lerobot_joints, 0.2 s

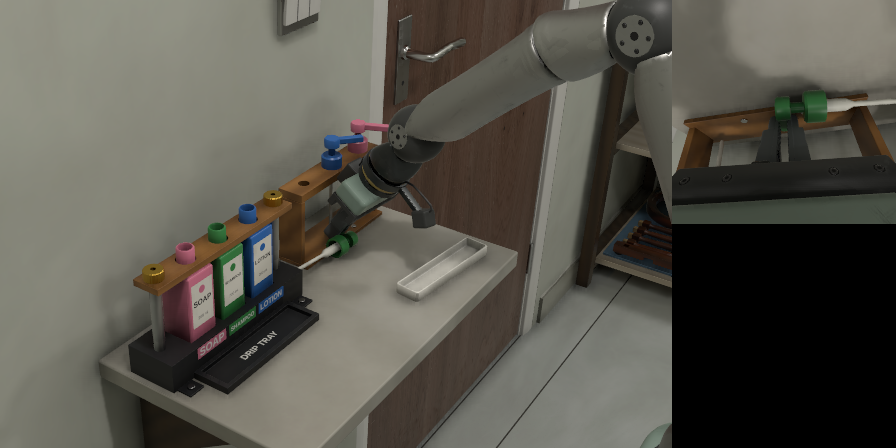R joints 20 25 11 107 6 15 -13, 639 -95 22, 55 0 -83, 6 100 4, 8. Torso joints 380. Camera -46 937 742, 48 -72 -50, -83 -56 2
{"j1.pos": 20.5, "j2.pos": 24.9, "j3.pos": 11.3, "j4.pos": 107.3, "j5.pos": 6.4, "j6.pos": 15.4, "j7.pos": -13.4, "grip.pos": 7, "t1.pos": 380.2}

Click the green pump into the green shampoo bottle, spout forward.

{"j1.pos": 21.4, "j2.pos": 22.4, "j3.pos": 11.9, "j4.pos": 108.5, "j5.pos": 6.8, "j6.pos": 16.8, "j7.pos": -13.8, "grip.pos": 0, "t1.pos": 380.3}
